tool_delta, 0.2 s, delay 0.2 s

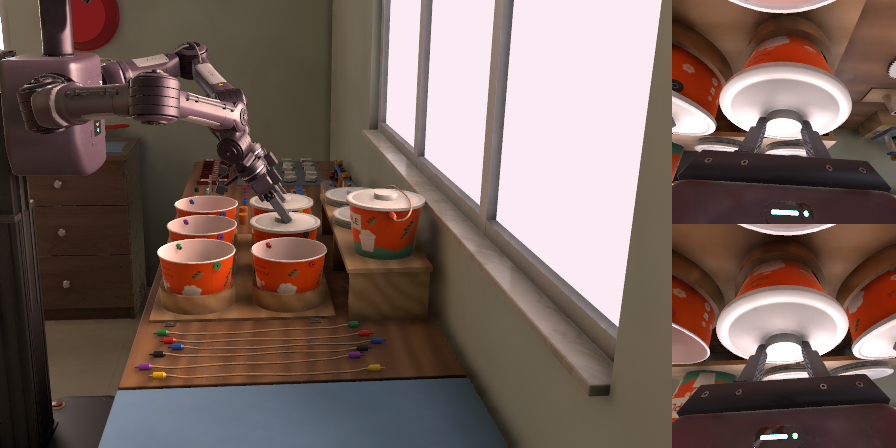R -115 497 1782, 56 82 11, -20 0 98, 50. L -138 497 1981, 58 81 1, -2 0 100, 50. Base. Camera 644, 1 28 96, 100 -2 0

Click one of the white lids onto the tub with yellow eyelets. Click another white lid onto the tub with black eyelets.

R503501505500500500518 L503500504500500500518
